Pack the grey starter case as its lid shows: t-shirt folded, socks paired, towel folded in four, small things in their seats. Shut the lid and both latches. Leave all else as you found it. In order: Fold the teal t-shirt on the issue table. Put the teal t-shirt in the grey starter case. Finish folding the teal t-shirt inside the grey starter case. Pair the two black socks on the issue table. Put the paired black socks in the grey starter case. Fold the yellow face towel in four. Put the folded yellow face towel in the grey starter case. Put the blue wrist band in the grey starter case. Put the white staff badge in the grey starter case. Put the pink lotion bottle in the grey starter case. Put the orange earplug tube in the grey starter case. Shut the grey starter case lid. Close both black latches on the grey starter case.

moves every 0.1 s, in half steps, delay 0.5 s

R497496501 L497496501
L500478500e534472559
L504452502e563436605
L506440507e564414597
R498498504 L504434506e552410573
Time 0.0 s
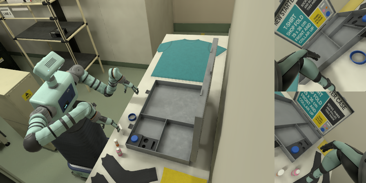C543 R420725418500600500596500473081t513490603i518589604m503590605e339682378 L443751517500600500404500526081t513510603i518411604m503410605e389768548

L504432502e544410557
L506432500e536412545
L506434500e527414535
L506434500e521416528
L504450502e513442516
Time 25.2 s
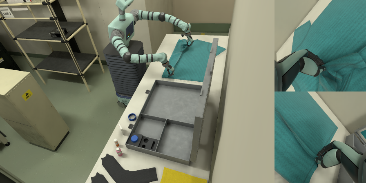C543 R525784596478597509590523464000t515538602i517550605m503543603e439725600 L585783702465592515414462535000t514463603i517452606m505455604e528717755

R501462503497500492500t500499500 L494466504495500485500e509462536
R502440505495500487500t500496500i500504500m500505500 L491442505491500479500t500505500i500495500m500495500
R503420508495500485500m500503500 L486422507489500474500
R508406518495500487500 L478410511489500474500
R510402528495500487500i500501500 L473408513489500478500m500499500
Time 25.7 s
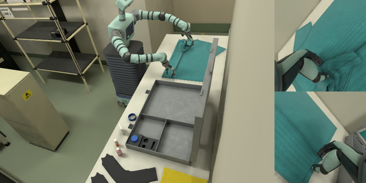C543 R525784596479597509590522463033t512516604i518562605m503562605e439725600 L585782702466593514414463535032t513483604i518438606m504439605e528716756

R513404538496500490500 L471410514492500484500
R514408545497500492500 L466410514495500487500
R515410549497500492500e519456508 L461412516496500490500e485444537
R515416549499500493500 L460416518499500493500e481450531
R511432541500500496500 L466434514499500497500e485464520
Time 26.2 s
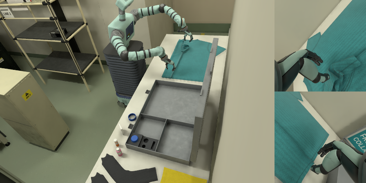C543 R527767598490599504592511463038t513514604i518564605m503565605e435718597 L583766703486599506408485537038t513486604i518435605m504436605e531699772

R507456531499500497500 L477456510
R504476517 L489476506
hold
hold
hold
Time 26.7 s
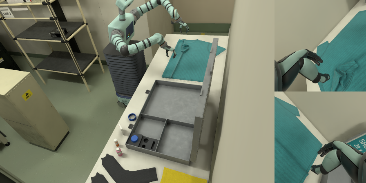C543 R531742609499600501593501462039t513514604i518565605m503565605e438706598 L575743707500600500407500538039t513486604i518435605m504435605e527683785

L497496501
hold
L500496500
hold
hold
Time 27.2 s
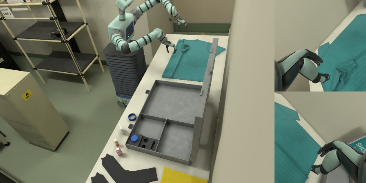C543 R533737613500600500593500462039t513514604i518565605m503565605e440704599 L572737708500600500407500538039t513486604i518435605m504435605e525680787

hold
R499502502 L497502501
R499516502e507506499 L499516502e513536501
R500532500e507516494 L500534500e522564505
R503546499499500502500e510534491 L502548501502500501500e526578506
R504550502e510540491 L504552502e524578505
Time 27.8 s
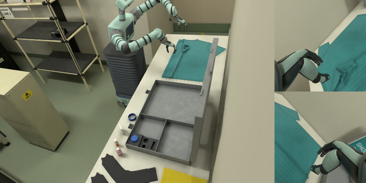C543 R533737613500600500593500462039t513514604i518565605m503565605e440704599 L572737708499600500407499538039t513486604i518435605m504435605e525680787

R500554500502500501500e508544490 L500556500e524576505
R497540503e506540490 L497540501e520562504
R495536502e508542490 L495536502e520562504
R495538502e510546491 L495538502e521564502
R497532501e510542491 L499534502e519558501
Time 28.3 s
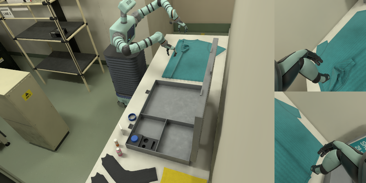C543 R533746613499600500593501462039t513514604i518565605m503565605e441708598 L572747708499600501407499538039t513486604i518435605m504435605e529691788

R499530502e510542491 L497530501e519558501
R497528503498500499500e508544490 L497528503e519560501
R495516502e506536491 L497516503e516552502
R495500502501500498500e507524494 L493502501498500499500e513538501
R495492502501500498500 L495494502e507520499
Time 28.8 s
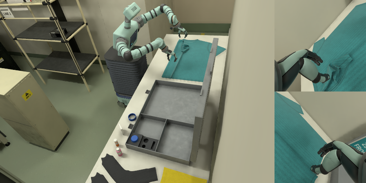C543 R533759613499600501593501462039t513514604i518565605m503565605e442719595 L572760708499600501407499538039t513486604i518435605m504435605e534709790

hold
hold
hold
hold
B504499498
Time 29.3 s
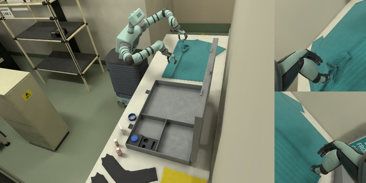C543 R533765613500600500593500462039t513514604i518565605m503565605e442728592 L572765708500600500407500538039t513486604i518435605m504435605e538723792

B514496494
B525493489
B535490485
B544488481
B550486479
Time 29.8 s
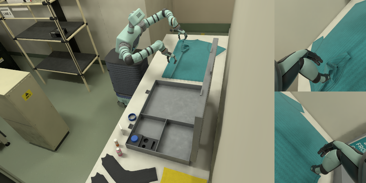C543 R533764613500600500593500462039t513514604i518565605m503565605e442728592 L572764708500600500407500538039t513486604i518435605m504435605e538723792

B552485478
B552485477
B549487478
B543488481
B534490486
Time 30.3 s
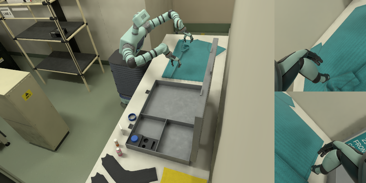C543 R541764595500600500590500457039t513514604i518565605m503565605e449729581 L585765687499600500410500543039t513486604i518435605m504435605e554723775

B523494490
B511497495
hold
hold
hold
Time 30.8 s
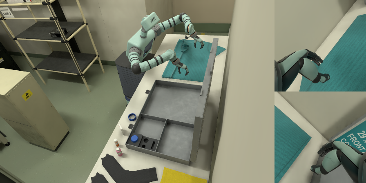C543 R550764570500600501587500450039t513514604i518565605m503565605e457728561 L601765658499600500413499549039t513486604i518435605m504435605e579723746

L503502499
hold
hold
hold
hold
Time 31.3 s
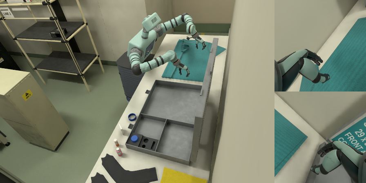C543 R551763564501600500586500449039t513514604i518565605m503565605e459728556 L604764652500600500414500551039t513486604i518435605m504435605e584723739

hold
R508498507500498500500 L493498523500506500500
R518498514500494500500 L486498550500512500500t500499500i500501500
R528496522500490500500 L478498575500516500500m500501500
R535496525500490500500 L473500593500522500500
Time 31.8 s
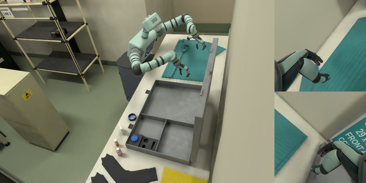C543 R552764564500600500586500449039t513514604i518565605m503565605e459728556 L604764652500600500414500551039t513486604i518435605m504435605e584723739

R540498523498490499500 L469500598500526500500t500495500i500503500m500502500
R546500521498490499500 L465502596500528500500t500500501i500501500m499500500
R552502517500490500500 L462504594502530501500t500500501m500501500
R555504514500492500500 L460504594502530501500t500501500
R556504510499494497500 L458506589502532501500
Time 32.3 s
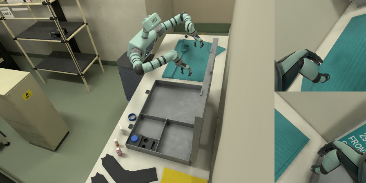C543 R557764567500600501589500454039t513514604i518565605m503565605e463729556 L601765664500600500419500559038t513486604i518436605m504435605e581723750

R556506506 L455510583501534503500
R558516500 L454516576501534503500
R562526497 L455524568502534501500
R564534496 L454532559500534500500e435496532
R563538493 L457536554499532502500
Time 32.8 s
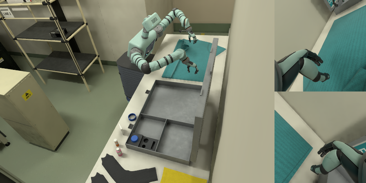C543 R571765571499600500592501461039t513514604i518565605m503565605e477731560 L592766690501600500439501579035t513485605i518437605m503437605e564722779

R551534492 L464528540501526503500
R533524492 L474518526502518501500
R515510495 L484508513
R503502499
hold
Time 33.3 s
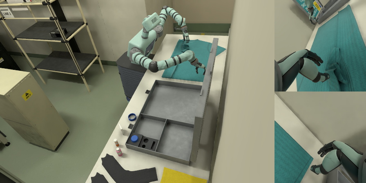C543 R589772571499600500593501462039t513514604i518565605m503565605e492735567 L579773708501600499467501594035t513485605i518437605m504437605e541717795

R496498498500500500500
hold
hold
hold
hold
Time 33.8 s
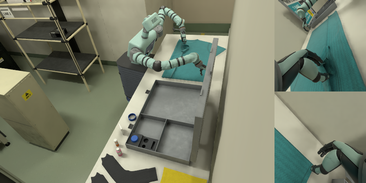C543 R596777570500600500593500462039t513514604i518565605m503565605e500738572 L575777713500600500478500597035t513485605i518437605m504437605e534717798

R496496498 L498498499500502500500
R495496496
hold
L496496498
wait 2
L498506499500506500500
L496518500500514500500
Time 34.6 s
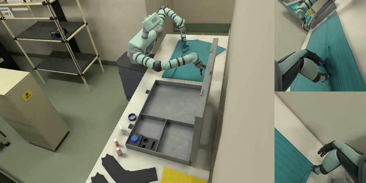C543 R596777569500600500593500462039t513514604i518565605m503565605e500738572 L575778713500600500478500598035t513485605i518437605m504437605e534718797

L496528500500516500500
L496534500500514500500
L496528500
L496518500501502498500
L496508500
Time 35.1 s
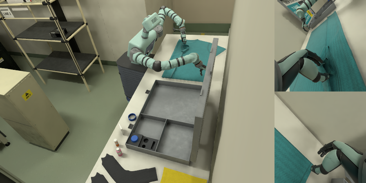C543 R595777569500600500593500462039t513514604i518565605m503565605e499738572 L575778713500600500480500598035t513485605i518437605m504437605e535718797

hold
hold
Lt500498500i500502500m500502500
Lt500494499i500504499
Lt500498500i500502500
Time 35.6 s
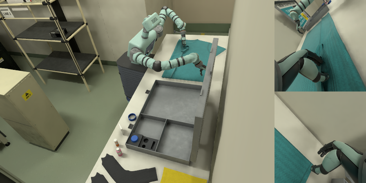C543 R596777569500600500593500462039t513514604i518565605m503565605e499738572 L574787713500600500490500599035t513485605i518437605m504437605e538718796

Lt500495500i500503500
Lt501486497i500509498m500505499
Lt500498500i500502500m500501500
Lt501489497i500508498m500506499
Lt502481493i499513496m500509498
Lt503474488i499518493m500511496
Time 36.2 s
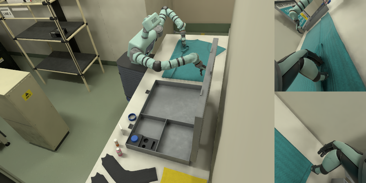C543 R595777569500600500593500462039t513514604i518565605m503565605e499738572 L574787713500600500490500599030t513481604i518440605m504438605e538718796

Lt502479490i499514495m500510497
Li500513495
Lt503483492
Lt503482491i500515494m500505499
hold
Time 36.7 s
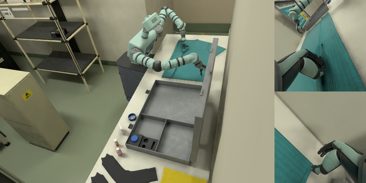C543 R595777569500600500593500462039t513514604i518565605m503565605e499738572 L574787713500600500490500599002t514464600i517452602m504447604e538718796

Lt503480489i500517493m500505499
Lt504478488i503519492m501505498
Lt504477487i501520491m501506498
Lt504479488i498521490m500505498
hold
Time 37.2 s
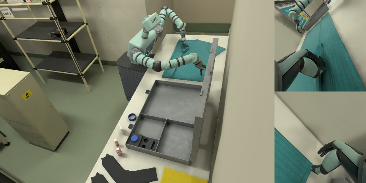C543 R595777569500600500593500462039t513514604i518565605m503565605e499738572 L574787713500600500490500599000t513463601i515452603m503454602e538718796

Li499520489
Lt506481488i498520489m501507497
hold
hold
L500486500t506484490i498515492
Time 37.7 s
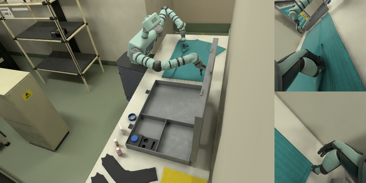C543 R595777569500600500593500462039t513514604i518565605m503565605e499738572 L574787713500600500490500599000t511457599i518454604m503456602e538718796

L503474499m501508497
L509464495500496500500
L514460493500492500500m502508496
L518460492500490500500t505486491i499510494
L523462490500488500500
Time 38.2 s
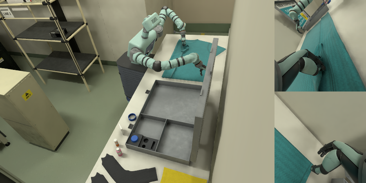C543 R595777569500600500593500462039t513514604i518565605m503565605e499738572 L574787713500600500490500599000t512451597i517465600m503456603e538718796

L529466488500484500500m500508496
L529470486500480500500m500508496
L523478490498484499500
L516486493498488499500t504492496i499506497m501506497
L508492497t503499501i500501499m501503499
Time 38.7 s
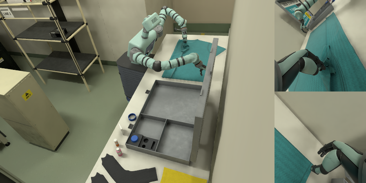C543 R595777569500600500593500462039t513514604i518565605m503565605e499738572 L579777712500600500484500599000t512450597i517465600m504457603e538718796

Lt501506505i501497501m501501500
Lt500513507i501493502m501498501
Lt499513507i501494501
Lm501500500
Lt499513505i501497501
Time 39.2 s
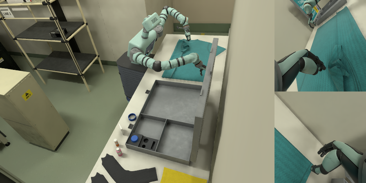C543 R596777569500600500593500462039t513514604i518565605m503565605e499738572 L586772709500600500470500595000t511450597i517465601m502457603e542718794

Lt498513504i502498502m500501500
Li502499501
L494498500500502500500t497515504i502497501m500499500
L491498501500506500500t497518505i502493502m500497500
L489498500500508500500t496520505i503490503m500494501
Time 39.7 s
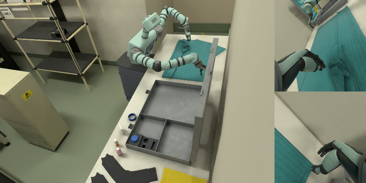C543 R595777569500600500593500462039t513514604i518565605m503565605e499738572 L586772709500600500470500595000t512450600i519459602m503455605e542718794

L489500500500510500500i501491503m500495501
L487502499500510500500t497515502i500492501m500494500
L487502499500510500500t500506500i499497500m500497500
L487502499501512498500t501506500i499495500m500495500
L488502502501512498500t502503500i499498500m500497500
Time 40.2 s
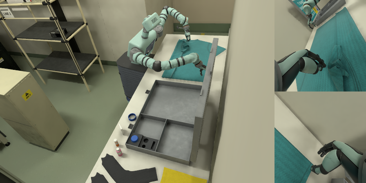C543 R595777569500600500593500462039t513514604i518565605m503565605e499738572 L585772709500600500473500596000t512456601i521457603m503456605e542718794

L488502502500512500500t502505500i499495500m500495500
L487502499500512500500t502503500i499497500
L487504499500510500500t501505500i498495500m500495500
L489504500500510500500t501503500i498497500
L489502500500512500500t501505500i499495500m500495500
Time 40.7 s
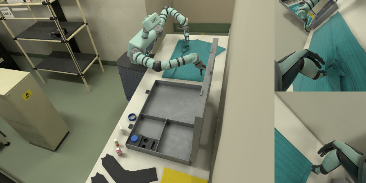C543 R596777569500600500593500462039t513514604i518565605m503565605e499738572 L582774709501600500483500599016t510475605i521446605m503447605e542718794

L489502500500512500500t501503500i499497500m500497500
L488504502500510500500t501505500i499495500m500495500
L488506502500512500500t500503500i499498500m500497500
L487512499502514501500t500505500i500496500m500495500
L490522498502516501500
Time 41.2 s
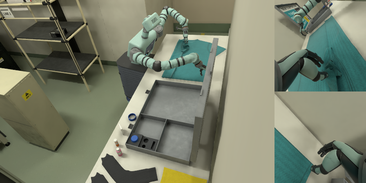C543 R595777569500600500593500462039t513514604i518565605m503565605e499738572 L579776709500600500493501600027t512480605i519441605m503441605e542718794

L492534499500514500500
L496538500501508498500
L496530500501504498500
L496518498500504500500
hold
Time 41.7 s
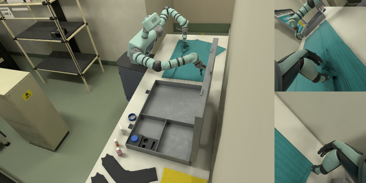C543 R595777569500600500593500462039t513514604i518565605m503565605e499738572 L577779709500600500506500600039t512486605i518435605m503435605e543719794

L497500501
hold
hold
Lt500498500
L498496499t501492499i500504500m501502499
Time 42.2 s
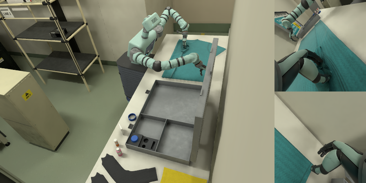C543 R595777569500600500593500462039t513514604i518565605m503565605e499738572 L576787709500600500513500599042t512488605i518434605m503433605e547720792

Lt501487498i500507499m501504499
Lt501486497i499508499m500505499
Lt501487497i499508499m500506499
Lt500493499
Lt500495500i500505500m500504500
Lt500499500
Lt500498500m500503500
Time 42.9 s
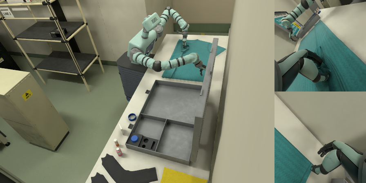C543 R596777569500600500593500462039t513514604i518565605m503565605e499738572 L576787709500600500513500599033t513481604i518437605m504435605e547720792

Lt500500501m500503500
Lt500498500i500502500m500503500
Lt500497499i500503499m500503500
Lt500493498i500506499m500504500
Lt500493498i500506499
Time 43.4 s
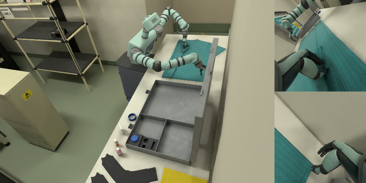C543 R595777569500600500593500462039t513514604i518565605m503565605e499738572 L576787709500600500513500599012t514469602i517447604m504442604e547720792

Lt500493498i500505499m500503499
Lt501493498i500506498m500503499
Lm500503499
Lt500493498m500503500
Lt500492497i500507498
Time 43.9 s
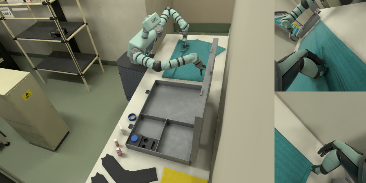C543 R595777569500600500593500462039t513514604i518565605m503565605e499738572 L576787709500600500513500599005t514466601i517450604m504447604e547720792

Lm500503499
hold
Lt500491497i499508498m500503499
Lm500503499
hold
Lt500490496i500509497m500504499
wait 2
L500486500500498500500
L503474497500496500500
L509464495500492500500
L516458492500488500500
L526462489500486500500
L534470486500484500500
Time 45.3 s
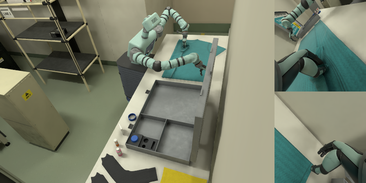C543 R596777569500600500593500462039t513514604i518565605m503565605e499738572 L576787709500600500513500599002t514465603i518450605m503451604e547720792

L536478485498482499500
L539482484499482497500
L541488484501482498500t501489496
L543496485500484500500
L540508486500484500500
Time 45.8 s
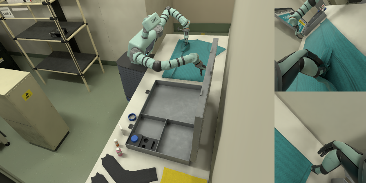C543 R595777569500600500593500462039t513514604i518565605m503565605e499738572 L582778707500600500502500600002t514465603i518451605m503451604e547719792

L536514486501484498500i499510497m500504499
L528512490499488497500
L518508492499492497500i500510496
L506504496t501488495i500510496m501505498
hold
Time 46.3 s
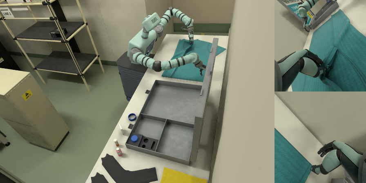C543 R595777569500600500593500462039t513514604i518565605m503565605e499738572 L594776702499600500486500599002t514465603i518450605m503451604e554720788

L497496501
hold
hold
hold
hold
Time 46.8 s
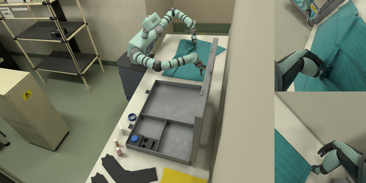C543 R596777569500600500593500462039t513514604i518565605m503565605e499738572 L600780700500600500478500598002t513465603i518451605m504451605e558722785

hold
L488488502502500501500
L479480504504500502500
L468472509506500502500
L463466511506500500500
L459466511506500500500
L458466513507500503500
L458468513507500503500
L458470513507502503500
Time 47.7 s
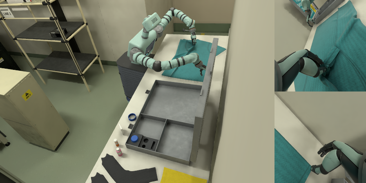C543 R596777569500600500593500462039t513514604i518565605m503565605e499738572 L598778701500600501478499597002t513465603i518451605m504451605e557721786

L456470512507502503500
L456470512507500503500
L455472514507500503500e491504507
L457474515507500503500
L465478512507500503500
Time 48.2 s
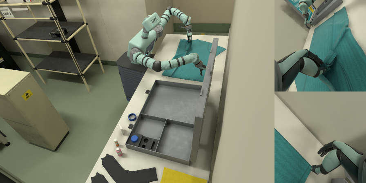C543 R595777569500600500593500462039t513514604i518565605m503565605e499738572 L587769705499600508477492597002t513465603i518451605m504452605e551719790

L475486507
L488492504502500501500
hold
hold
hold
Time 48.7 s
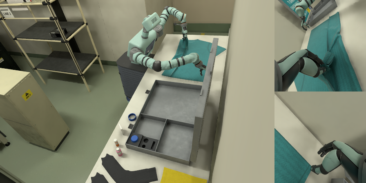C543 R595777569500600500593500462039t513514604i518565605m503565605e499738572 L576762709497599514478485596002t513466603i518451605m504452605e545719793

hold
L490494504499500508500
L480492511498498516500
L471492518497498524500
L462492524494498530500
L457494526496498531500
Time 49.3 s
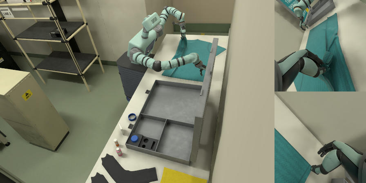C543 R596777569500600500593500462039t513514604i518565605m503565605e499738572 L573761710496599517478483596002t513466603i518451605m504452605e544718794

L455496525499498528500
L453500526503498525500
L452504528506500522500e487526512
L451508525508500518500e500556515
L454512522507500516500e505572515
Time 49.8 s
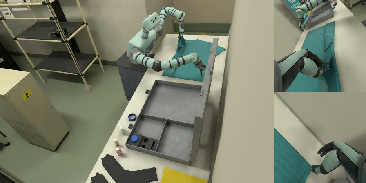C543 R595777569500600500593500462039t513514604i518565605m503565605e499738572 L565760715476596513480482596002t513466603i518451605m504452605e539719796

L465512518506502511500e509564510
L474508511e509548504
L485502505e506522500
L493498501502500501500e507504499
hold
